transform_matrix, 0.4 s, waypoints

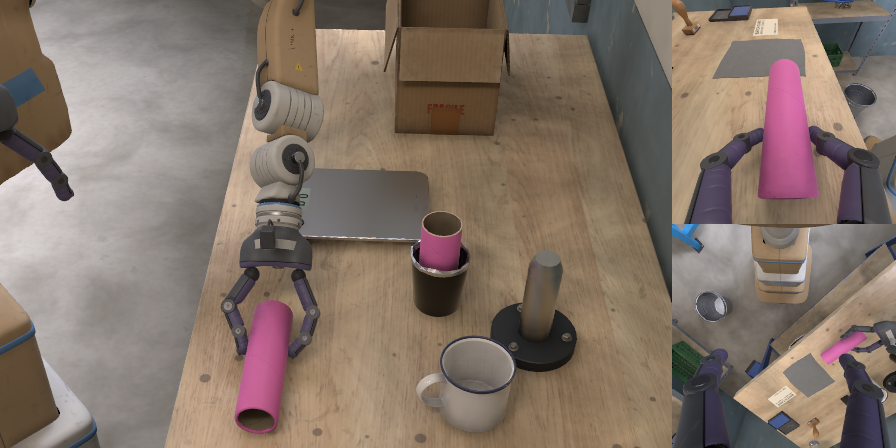R 283 27 330, 0 0 -100, 0 100 0, 126, tips 0 -74 146, 0 74 147. L 367 283 38, 54 -56 -63, -71 -70 0, 46, tips 0 34 146, 0 -28 147. Camera 1021 -185 894, -58 51 -64, 67 75 0
right matrix: -1.000 0.000 -0.002 0.283 0.000 1.000 -0.003 0.027 0.002 -0.003 -1.000 0.330; gripper: 0.126; thumb: 0.000 -0.074 0.146; index: 0.000 0.074 0.147
left matrix: 0.443 -0.712 0.545 0.367 -0.445 -0.702 -0.556 0.283 0.778 0.004 -0.628 0.038; gripper: 0.046; thumb: 0.000 0.034 0.146; index: 0.000 -0.028 0.147

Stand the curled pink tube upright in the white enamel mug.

right matrix: -1.000 0.000 -0.001 0.283 0.000 1.000 -0.001 0.027 0.001 -0.001 -1.000 0.330
left matrix: 0.275 -0.834 0.479 0.388 -0.683 -0.520 -0.514 0.304 0.677 -0.185 -0.712 0.099; gripper: 0.031; thumb: 0.000 0.026 0.144; index: 0.000 -0.014 0.143
